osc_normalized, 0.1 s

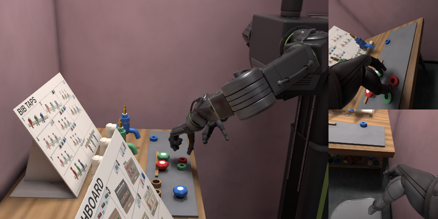R 207 -198 -25, -3 54 -84, 84 -44 -31, 81, tips 13 -10 103, 18 89 104, 3 90 105, -11 90 102, -24 88 86. L 390 54 58, 0 0 -100, -71 70 0, 39, tips 13 -14 104, 20 -65 106, 5 -65 105, -9 -34 56, -18 -33 50. Camera 573 1100 570, -11 -94 -33, -99 10 3

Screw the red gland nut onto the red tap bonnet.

[0.000, 0.000, 0.000, 0.000, 0.000, 0.000, -1.00, 0.000, 0.000, 0.000, 0.000, 0.000, 0.000, 0.000, 0.000, 0.000, 0.000, 0.000, 0.000, 0.000, 0.000, 0.000, 0.000, 0.000, 0.000, 0.000, 0.000, 0.000, 0.04, 0.000, 0.000, 0.000, 0.000, 0.000, 0.000, 0.000, 0.000, 0.000, 0.000, 0.000, 0.000, 0.000, 0.000, 0.000]
